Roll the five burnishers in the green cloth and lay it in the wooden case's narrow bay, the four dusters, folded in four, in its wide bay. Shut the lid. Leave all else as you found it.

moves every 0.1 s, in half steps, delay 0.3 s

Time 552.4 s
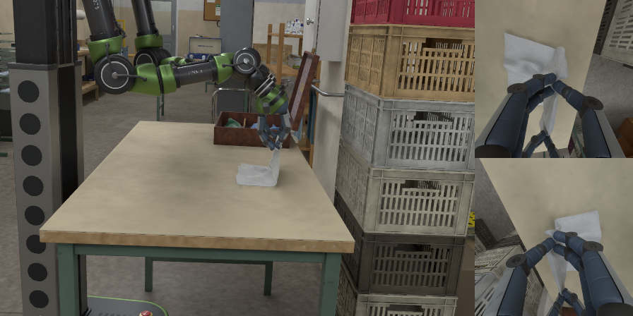C514 R528579605517599499403517516000t500493647i512508647m488505647e417534587 L531579642517599498598483498000t500507646i512495647m488495647e428533684

R455526505499500477500 L453526504499500477500
R455528505499500477500 L454528503499500477500
R456530502499500477500 L455530505497500478500
R456532502499500477500 L455532505497500478500
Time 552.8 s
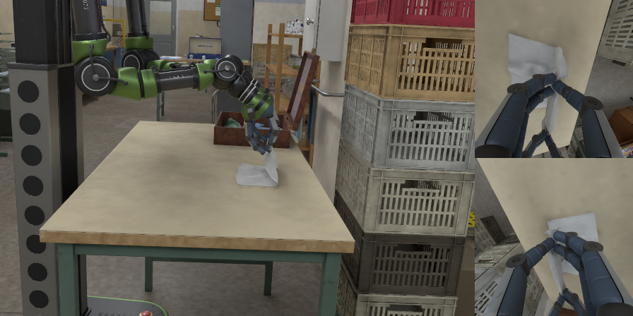C514 R521583605529596498406529516000t500493647i512508647m488505647e406535584 L524583642529596497596471498000t500507646i512495647m488495647e417535690

R459534503497500478500 L457534504499500477500
R461534503497500478500 L459534503499500477500
R463534504499500477500 L463534502499502477500
R465532503499498479500 L463534502497502480500
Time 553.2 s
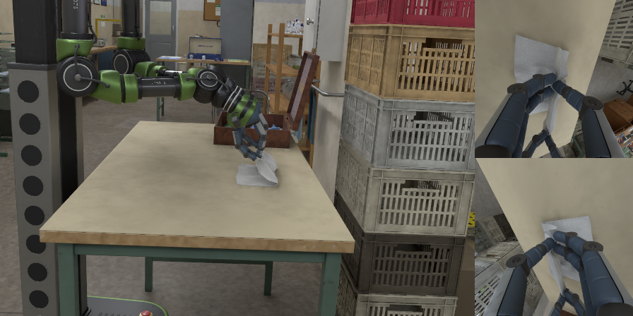C514 R515588606540591497410540516000t500493647i512508647m488505647e396535580 L517588643540591496591460499000t500507646i512495647m488495647e409535695

R467532503499498479500 L465532502497500480500
R467532503498500482500 L467532503497500480500
R472532503498500482500 L471530502498500482500
R475530502498500482500 L475530502498500482500
